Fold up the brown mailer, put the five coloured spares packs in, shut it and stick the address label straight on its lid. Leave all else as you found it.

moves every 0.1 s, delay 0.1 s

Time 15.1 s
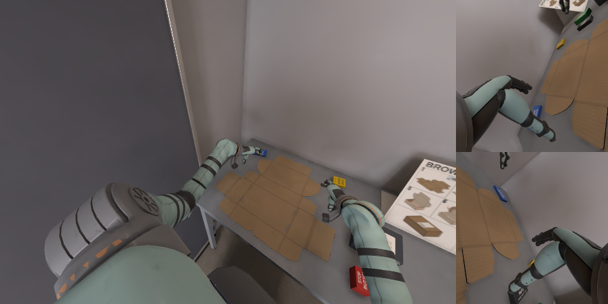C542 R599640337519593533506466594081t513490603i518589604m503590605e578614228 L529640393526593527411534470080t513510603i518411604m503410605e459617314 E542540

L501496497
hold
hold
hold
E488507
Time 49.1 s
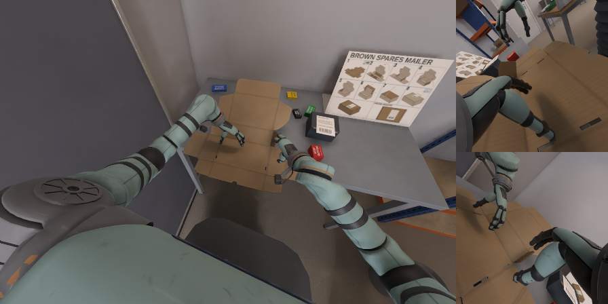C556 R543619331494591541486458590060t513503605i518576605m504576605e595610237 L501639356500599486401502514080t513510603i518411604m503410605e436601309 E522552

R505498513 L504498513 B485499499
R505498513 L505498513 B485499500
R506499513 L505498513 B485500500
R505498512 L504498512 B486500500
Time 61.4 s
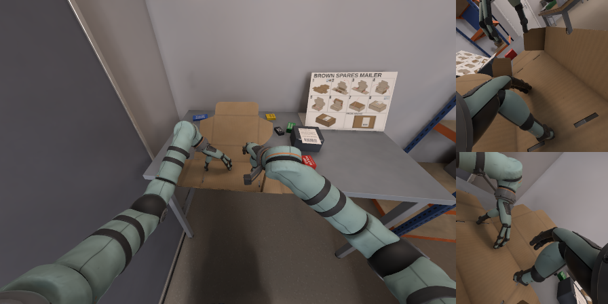C542 R515596344490594534474465590060t513503604i518576605m504576605e580595270 L484621359504599487400504499080t513508602i518411604m504409605e441598300 E514531

hold
hold
Lm501509502
hold
Lm501510502
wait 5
Lm501510502
hold
hold
Lm501511501
hold
hold
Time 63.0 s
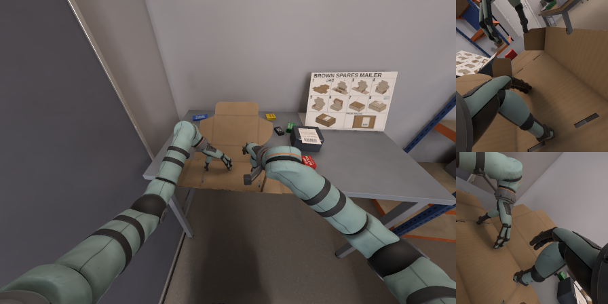C542 R515596344490594534474465590060t513503604i518576605m504576605e580595270 L484621359504599487400504499080t513508602i518411604m504410605e441598300 E514531

Lm500511502
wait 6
Lt500498500
hold
Lt500498501
Lm501511503
hold
hold
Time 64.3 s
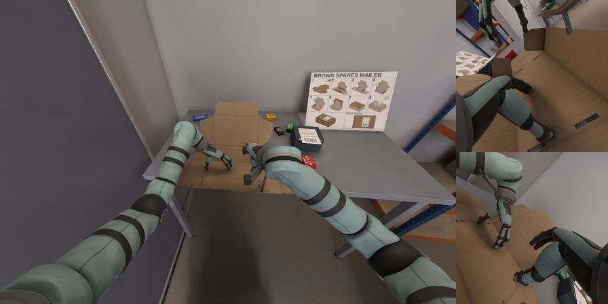C542 R514596344490594534474465590060t513503604i518576605m504576605e580595270 L484621359504599487400504500080t513508603i518411604m503411605e441598300 E514531

Lm501510502
hold
hold
hold
Lt500498500m501509501
hold
hold
hold
hold
hold
hold
hold
hold
Lt501498500
hold
Lm500509502
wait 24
R521502488497502513500t500499500
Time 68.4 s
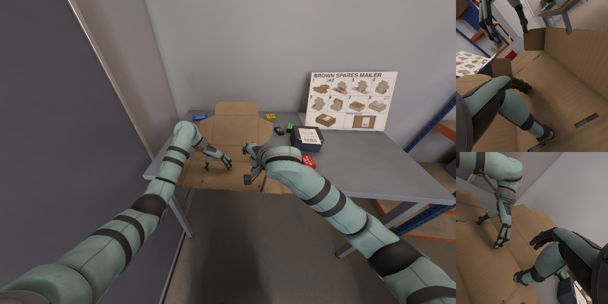C542 R515596344490594534474465590060t513503604i518576605m504576605e580595270 L484621359504599487400504500080t513508602i518411604m503410605e441598300 E514531

R542505476493505525500t500493500i500506500m500506500
R550506472492506529500t500489500i500511500m500511500
R550506472492506530500t500488499i500512499m500512500
R550507472492505530500
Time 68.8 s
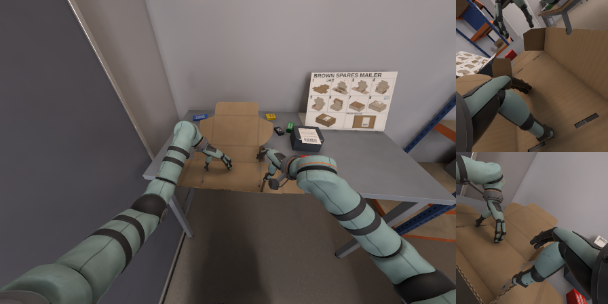C542 R528598336464589528490467594072t513497604i518582605m504581605e592603256 L484621359504599487400504500080t513508602i518411604m503410605e441598300 E514531

R549508472492505530500m500504500
R549508472492506530500
R548510473492506529500e517507443 Lm501509501
R545519477493504524500e509506450
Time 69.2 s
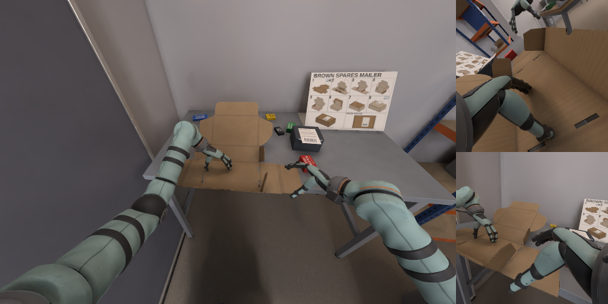C542 R548601323430568523511478597081t513490603i518589604m503589605e606609231 L484621359504599487400504500080t513508602i518411604m503411605e441598300 E514531

R540528483494503519500e502507459
R532538491497503511500 Lt500498501
R522544497499501504500
R508542500 Lm501508502
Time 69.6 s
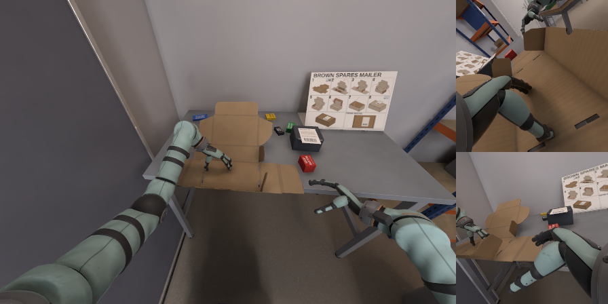C542 R565612316415547522520491597081t513490603i518589604m503590606e607612213 L484621359504599487400504500080t513508602i518411604m503411605e441598300 E514531

R496536501
R486525502
R479515502
R476505503e486508504 Lm501507502
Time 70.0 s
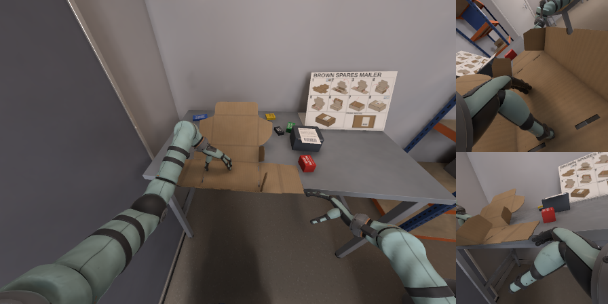C542 R565628316414546522520491598081t513490603i518589604m503590606e600617211 L484621359504599487400504500080t513508603i518411604m503411605e441598300 E514531

R477495503
R484485503 L498506498
R493477502 Lm501507502
R497473503501498499500
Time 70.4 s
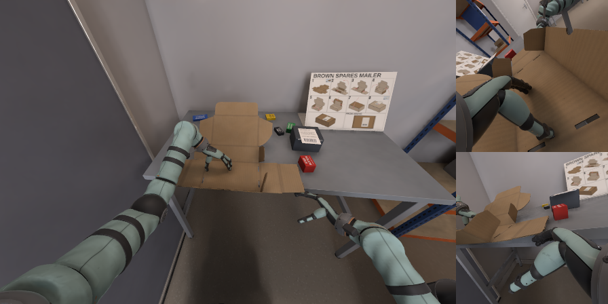C542 R557627318414547522520491598081t513490603i518589604m503590606e597619213 L484621359504599487400504499080t513508603i518411604m503411605e441598300 E514531

R497472505503494499500
R498477506506489498500i500501500
R498482507509486497500
R498485508510485497500e501496522 Lm501506502
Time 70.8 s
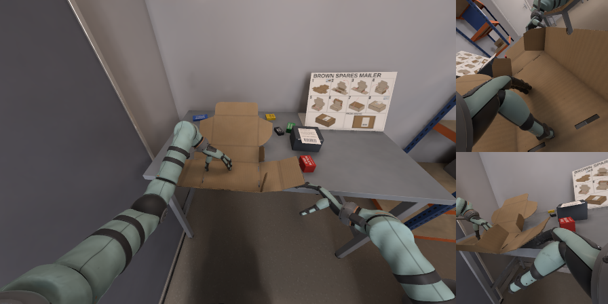C542 R556617319414548516511486598081t513490603i518589604m503590606e602615218 L484621359504599487400504499080t513508603i518411604m503411605e441598300 E514531

R496486507511486496500
R491487507515490495500
R485487507518495494500
R480488505519500494500
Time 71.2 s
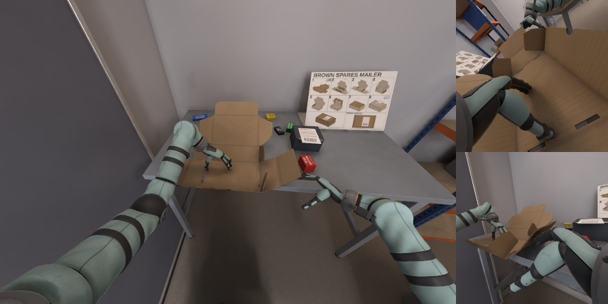C542 R554611322414551509491468594081t513490603i517589604m503590606e601614226 L484621359504599487400504499080t513508603i518411604m504411605e441598300 E514531

R477489504520504494500 Lm501505502
R475490504519507494500i501501499
R473491504517508493500
R472491503513509491500e470513498
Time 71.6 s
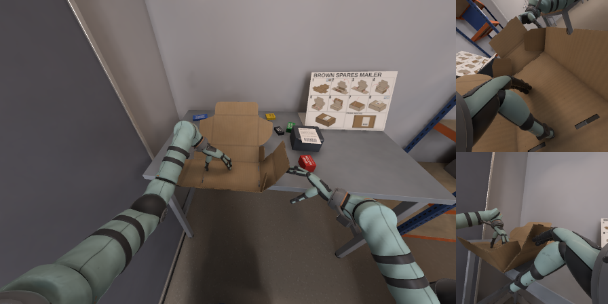C542 R545606325420554528490443582081t513490603i517589604m503590606e591620226 L484621359504599487400504499080t513508603i518411604m504411606e441598300 E514531

R472491501509511490500e467513498
R473492501506512490500i501503499 Lm501505501
R475493501504513491500e463510499
R476493502502512492500i501505498e466506501
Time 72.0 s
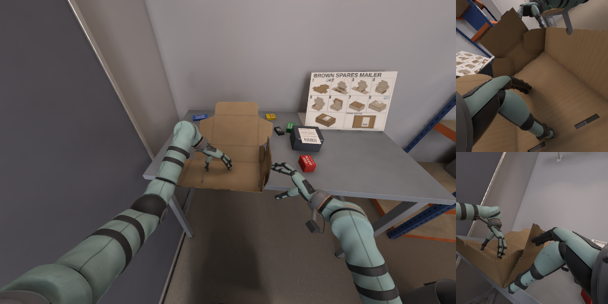C542 R533603327435558548494432573081t513490603i517587605m504590606e577626225 L484621359504599487400504499080t513508603i518411604m503411606e441598300 E514531

R478493503501510493500e471503504
R481494506500505495500e486499510
R488496507499500497500e505496515
R506501502500495502500e531494507 Lm501505501
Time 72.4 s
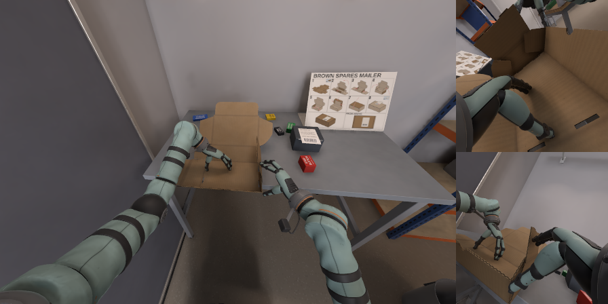C542 R525601329448563558497431572081t512489603i518588604m504590606e565628227 L484621359504599487400504499080t513507603i518411604m503411605e441598300 E514531

R524505495500490507500e555489496
R533508492497487510500e569480494
R536509493494485512500i501503499e573469497
R536510495490486513500 Lm501504502
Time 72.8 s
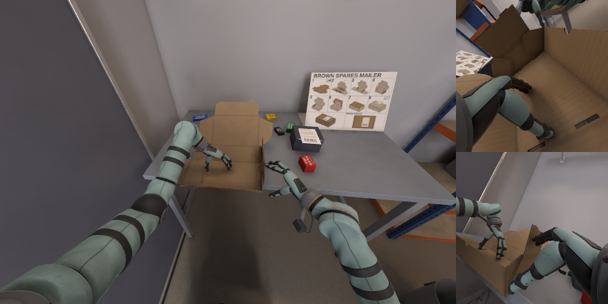C542 R532603327436559549493432573081t513489603i518589604m503590606e586623227 L484621359504599487400504499080t513508603i518411604m504411605e441598300 E514531

R535509495486488512500
R529507491483490510500i499500500
R524505488480492508500i499498501
R522505485479493506500
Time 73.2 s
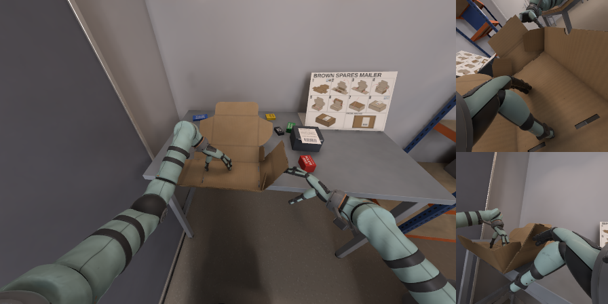C542 R546607323419554525490446584081t513489603i519592603m503590606e607610226 L484621359504599487400504499080t513508603i518411604m504411605e441598300 E514531

R520504482480494505500 Lm500504501
R511500474486496504500
R501496469494497502500
R498496479
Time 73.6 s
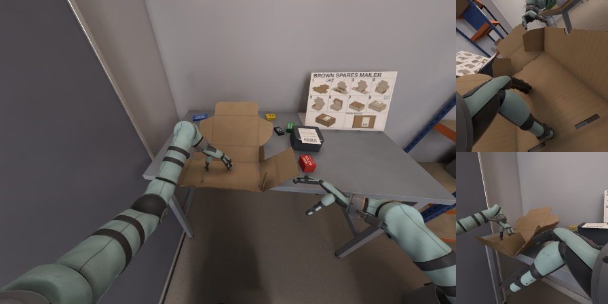C542 R554609314414551503486470594081t513490603i518590604m503590606e615602221 L484621359504599487400504499080t513508603i518411604m504411605e441598300 E514531

hold
hold
Lm501503501
Lt501498500
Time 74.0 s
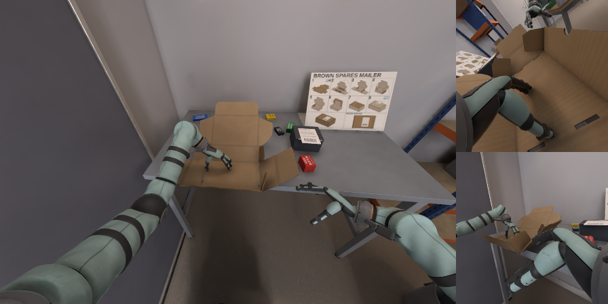C542 R554608309414550502485471594081t513490603i518590604m503590606e617601217 L484621359504599487400504500080t513508603i518411604m503411605e441598300 E514531

Lm501503502
hold
R498499500
hold
hold
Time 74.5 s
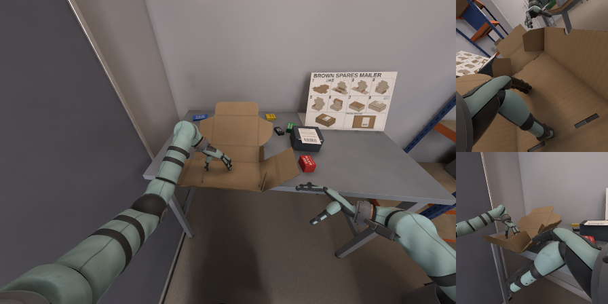C542 R554608309414550501485471594081t513490603i518590604m503590606e617601217 L484621359504599487400504500080t513507603i518411604m504410605e441598300 E514531

Lm500503501
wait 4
R489484510502494487500 L493490496505496503500t500496502i500503501m500504501
R479469520505488474500 L485475493509491502500t500489502i500509501m500507500e485513489
R475464523507486470500 L476472492505485496500i500509501m500511499
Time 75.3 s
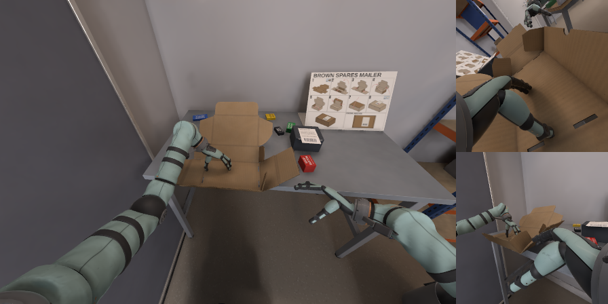C542 R551605310418557499479471593081t513490603i518590604m504590606e618597222 L483620358502600490400502497080t513506603i518411604m504412606e439599299 E514531

R473465523508484471500 L468478491499480489500t499494500i500507500m500510499
R469473526509482473500 L463484491495477485500t499498500i500506500m500505500
R465482530510480477500 L463488489493476482500t500496500e479519476
R462492533510478482500 L467488481495477480500t501483500i500512501m500505500e484526466
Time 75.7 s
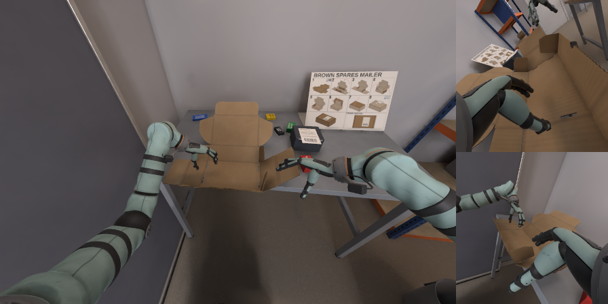C542 R541594321451586491445477580081t513490603i518590604m503590606e618579249 L471610355518598495406515469062t513497604i518422605m504423605e428606290 E514531

R461499534509476485500 L471485470500478479500t500497500i500504500m500502500e490531456
R460502533509476486500 L475483461506480479500t500504500i500499500m500501500e500533448
R460503532509476487500 L481484457509483480500e511531445
R461505532509476488500 L488498461507488486500e514525448
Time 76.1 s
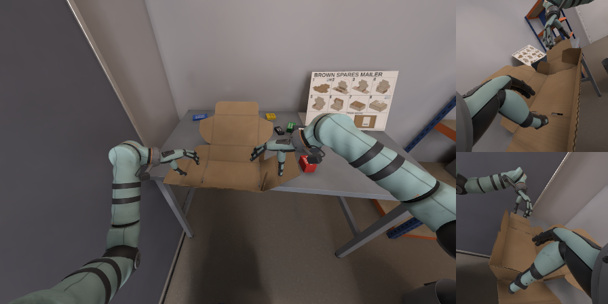C542 R525593336477597491416485552081t513490603i518590604m503590606e597572272 L459604343547588507430542442052t513491605i518428605m504425605e424619271 E514531

R462509531509477488500 L495514469504493492500e507517453
R470523524508483491500 L501523485501497495500e499509466
R481538515506489494500 L504525500e495503482
R491547507503494497500 L504516503500500500500e496501493
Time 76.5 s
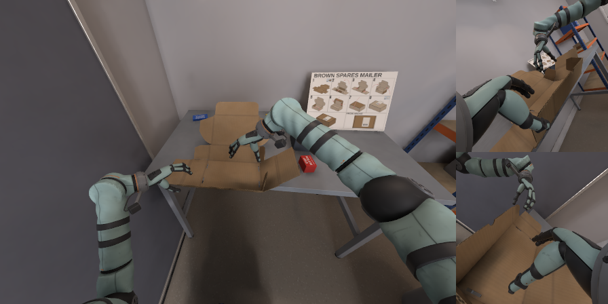C542 R510598350496600497402497520081t513490603i518590604m503590606e570565285 L457608332558579520446556437059t513496605i518425605m504425605e428627251 E514531

R498547501
R501529498
R501509497
hold
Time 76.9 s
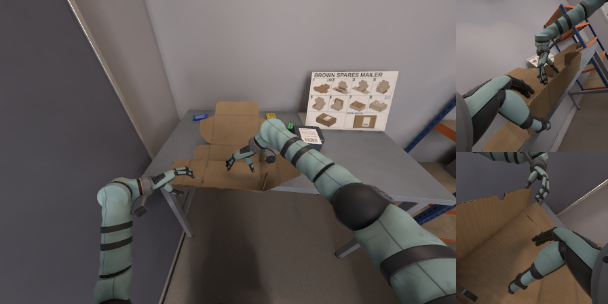C542 R508616351499600499401499515081t513490603i518590604m503590606e561571284 L457612332558579520446556437059t513496605i518425605m504425605e426628248 E514531

hold
hold
L501499499
R502498498
R503498497 L501499498
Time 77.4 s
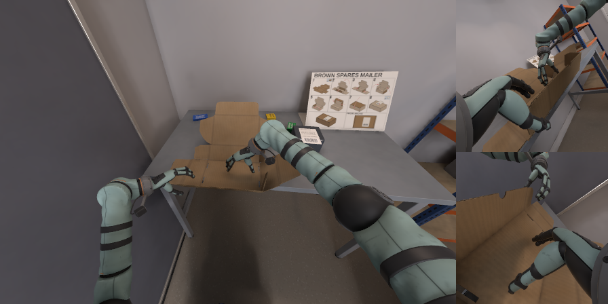C542 R508616352499600500401499515081t513490603i518590604m503590606e561572284 L457612333558579520446556437059t513496605i518425605m504425605e426628249 E514531

hold
hold
R500505498 L501498499
R500511498 L501497501
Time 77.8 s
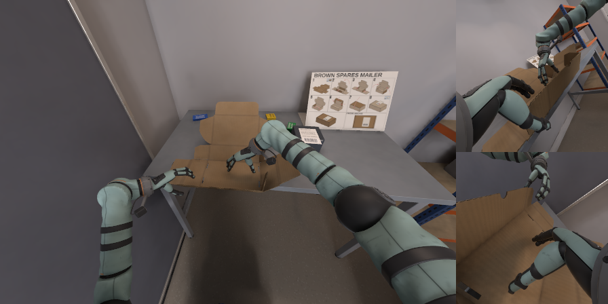C542 R508616351499600500401499515081t513490603i518590604m503590606e562572284 L457613332558579520446556437059t513496605i518425605m504425605e427628248 E514531

R500512498 L502491509
R500511498 L503485518500501500500
R500507498 L505486523498503500500
L507489526497505499500e497488535
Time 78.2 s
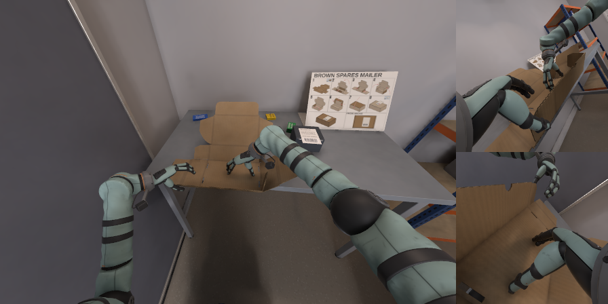C542 R508621352498600500401498515081t513490603i518590604m504589605e560574284 L458609337558579519445556437059t513496605i518425605m504425605e425626254 E514531

R501504498 L512491525496505499500e502488534
L517492522496506500500e504488531
L522494517496506500500t499499500
L526496512496505500500t499498500
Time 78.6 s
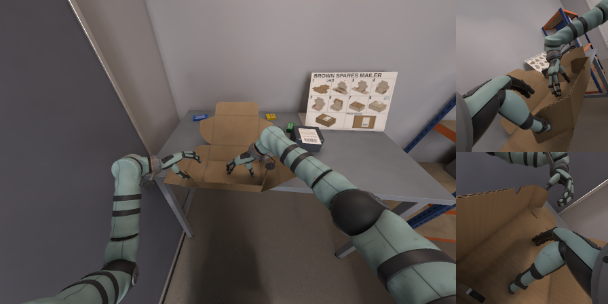C542 R508622352497600500401497515081t513489603i518590604m503589605e561574284 L463606348560579509440552439061t513498605i518425605m504425605e424621269 E514531

Rm500501501 L528498507496500501500
L529501502495495503500
L528505495494491505500t499497500e519506495
L525508489494488506500e521510488
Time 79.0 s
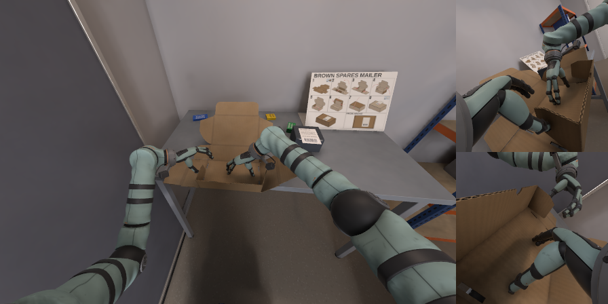C542 R508621352497600500401497515081t513489603i518590604m504589605e561574284 L475606351559581502439546436061t512498604i518425605m504425605e429619275 E514531

L519510485494488505500t501498500e515511484
L513507484495490504500e502507486
L505491494498496501500e488497502
L497475506501502499500t502500500
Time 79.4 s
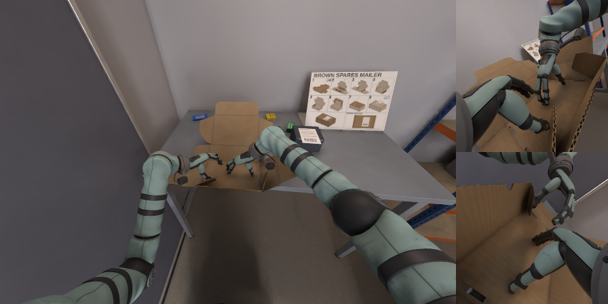C542 R508621352497600500401497515081t513490603i518590604m504590605e560574284 L483610345551586504448535423058t511496604i518425605m504425605e434623268 E514531

L490469514500503498500
L484471519496500499500t502501500
L474481525487493502500t501501500
L464492530479487505500t500501500e479470530
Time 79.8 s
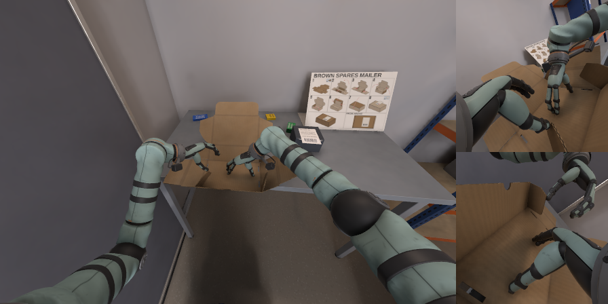C542 R508622352497600500401497515081t513490603i518590604m504590605e561574284 L479599351553585502447534423058t513496604i518425605m504425605e427616279 E514531

L460498531476484506500e481467529
L460500532476483507500e484465528
L462504534477483507500
L467510536480485506500
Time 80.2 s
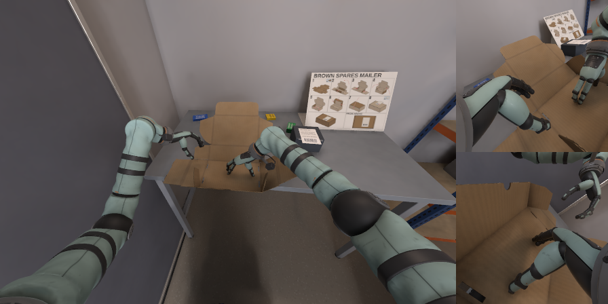C542 R508622352497600501401497515081t513490603i518590604m504590605e561575284 L463598364547586482464500407059t513496604i518425605m504425605e418601291 E514531

L479521536488490504500
L492532534496496502500
L505534523
L514531509
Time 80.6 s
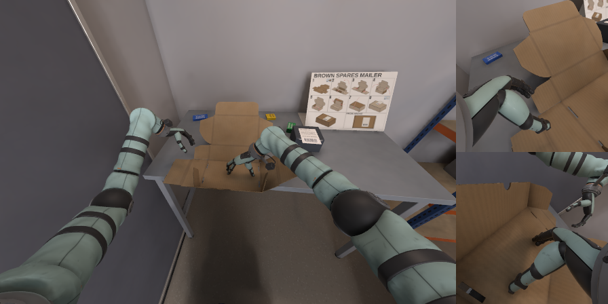C542 R508621352497600501401497515081t513489603i518590604m504589605e561575284 L452607379547583471479479405059t513497604i518425605m504425605e421590301 E514531

Rm499501501 L515521497503500502500
L513511488505500502500
L507496481510501502500
L503485476514502502500
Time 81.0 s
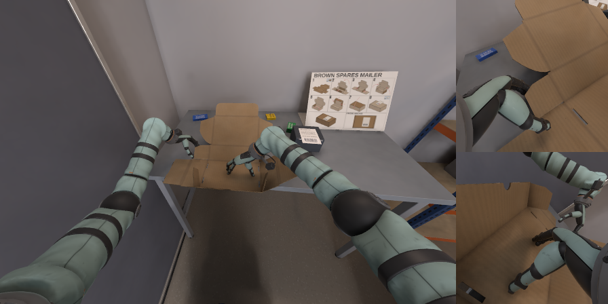C542 R508621351497600500401497515081t513489603i518590604m504589605e561575284 L458616380545585474480482404059t513496604i517424605m504425605e423595298 E514531

L507482475514502502500
L514483476512502502500i501501500e498518482
L520487478509502502500e504515487
Rm499502500 L524491481507502502500
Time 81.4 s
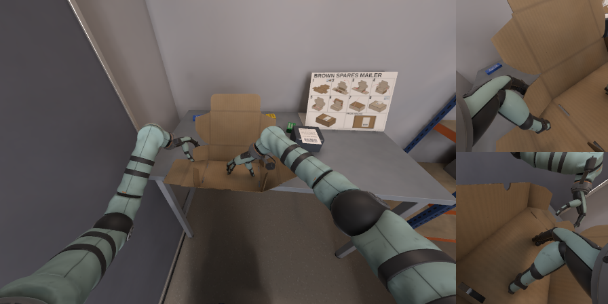C542 R508621352497600500401497515081t513489603i518590604m503589605e561575284 L461610370542591492478501402059t513497604i517424605m504425605e419605289 E514531

L528496485507501504500
L530501490506501506500
L530506496506501511500
L530510501506500515500
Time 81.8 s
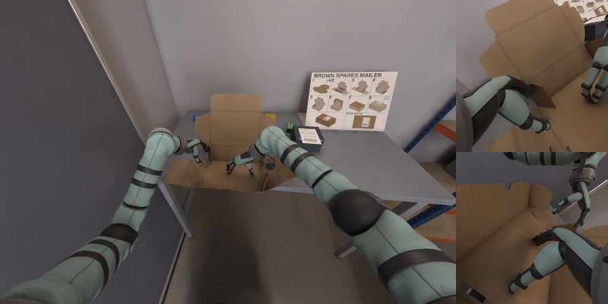C542 R508622352497600500401497515081t513489603i518590604m503590605e561575284 L472608364536593501476510403059t513497604i517425605m504425605e422609286 E514531

Rm500502501 L526514506506499515500i501500500
L519512508505499513500
L506494502502500505500
L494473495499501496500
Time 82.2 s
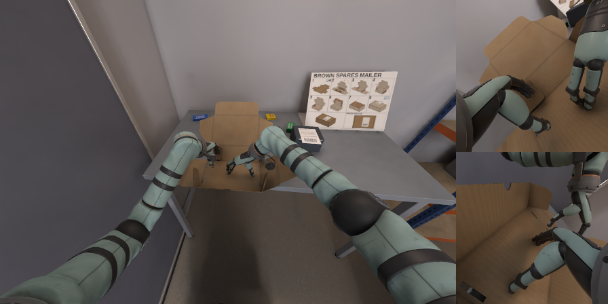C542 R508621352497600500401497515081t513490603i518590604m503590605e560574284 L482614367515598510475513404059t513497604i518425605m504425605e430609288 E514531

L488464492497501492500
L487464493496500491500e498492507
Rt500499499m500501500 L480469500493499486500i499499500e496492507
L473475506490498480500
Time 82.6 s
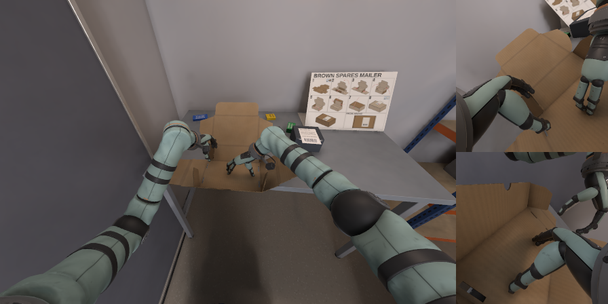C542 R508621352497600500401497515081t513490603i518590604m503590606e561575284 L479601364523597507475513404059t513497604i519425605m504425605e429606291 E514531

L467484512487497476500
L464493517486497473500
Rt501501500 L468504518487497474500
Rt501502501 L474515517489497479500
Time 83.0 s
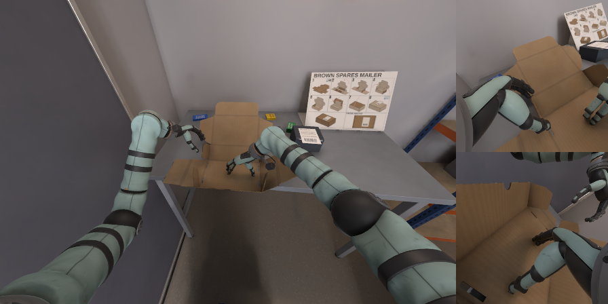C542 R508622352497600500401497515081t513489602i518590604m504590605e561575284 L466593368556582491481502402059t513497604i518424605m504425605e423603292 E514531

Rt501503501 L487531513494498488500e508507496
Rt501504501 L499541508498498496500e514512493
Rt501505502m499501501 L503529503
hold
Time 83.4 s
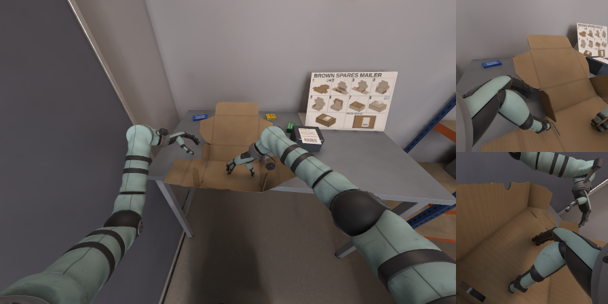C542 R508622352497600500401497515081t513490603i518590604m504590605e561575284 L460605374573567485484495401059t513497604i518424605m504425605e425605291 E514531

Rt500505502m499500501
Rt500505501
L500499500
hold
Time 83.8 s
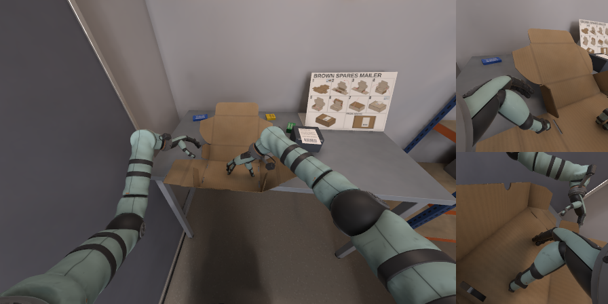C542 R508622352497600500401497515081t513491604i518590604m503590605e561574284 L460608375572568485485495401059t513497604i518424605m504425605e426606290 E514531

L502504502500502500500t500506500i500495500m500495500
L504513505500504499500t500507500i500493500m500493500
L506519508499505498500
L507521509499505497500t500503500
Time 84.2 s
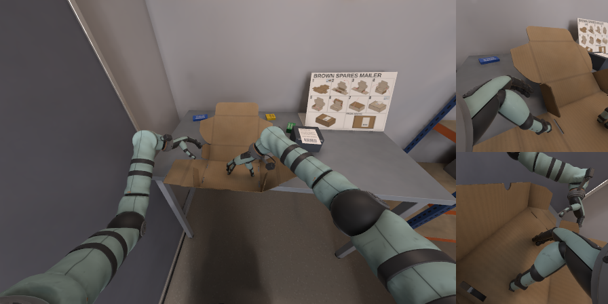C542 R508622352498600500401497515081t513492604i518590604m503590605e561574284 L461611376572567483482495402068t513501605i518420605m504421605e427605291 E514531

Rt501504500 L509518507499505497500
Rm499499500 L512512503500505497500
Rt501503500 L515506500501504497500
Rt500502500m499499501 L516503499501503498500
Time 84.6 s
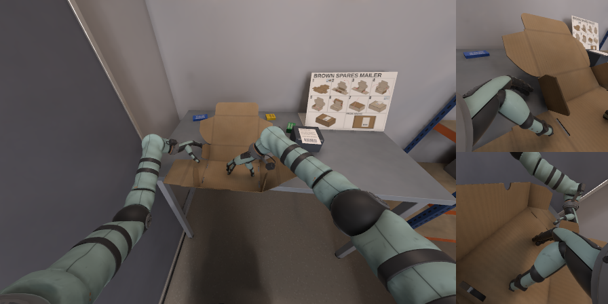C542 R508622352498600500401498515081t513492603i518590604m504590605e561574284 L465619379574563476473495404074t513504604i518417605m504418605e430602295 E514531

L512500498502505498500
L506497496506510498500
L501496494509512498500
L499495494510511498500
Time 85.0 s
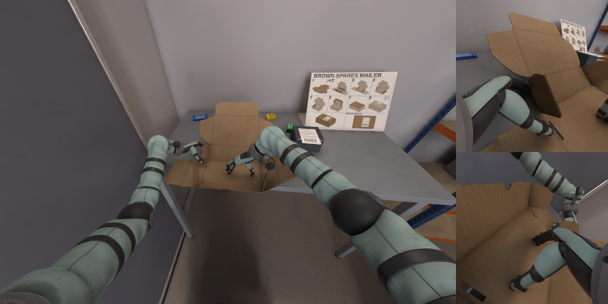C542 R508622352498600500401498515081t513492603i518590604m503590605e560574284 L470619378573562472464501407074t513504604i518417605m504418605e432601296 E514531

L499495493511510498500
Rm500499501 L499495491513507497500
L500497489513505497500
L501500487511504499500
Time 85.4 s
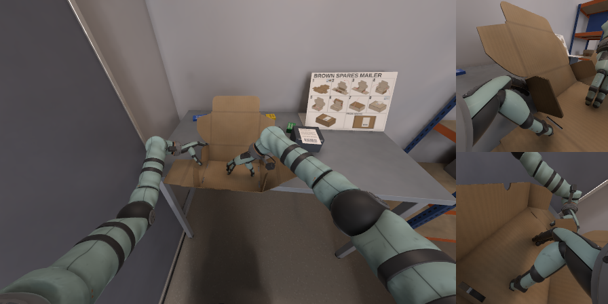C542 R508622352497600500401497515081t513492603i518590604m503590605e561574284 L469618375572564473451518415074t513504604i517417605m504418605e432602295 E514531

L501502489507502500500i501502501
L501505494
R501492497500501498500 L501506498i501503501
R501470497 L502505499500501501500
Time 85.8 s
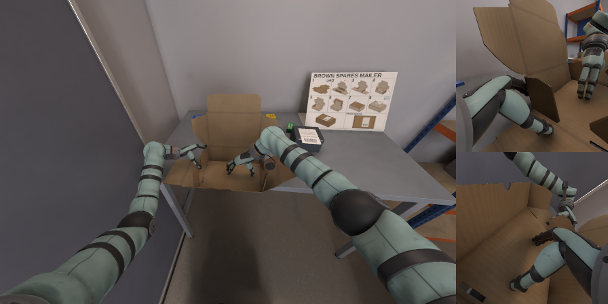C542 R508622352498600500401497515081t513492603i518590604m503590605e561574284 L469619371571566478449528419073t515503605i517416605m504418605e432606292 E514531

R502450497499502499500t500498500 Lt495501499i501502500
R503444495499502500500t499496500m500501499 Lt493501499
R510450489498506503500 L502502496t491501500
R523461480496514508500t500498500e548497491 Lt491501500
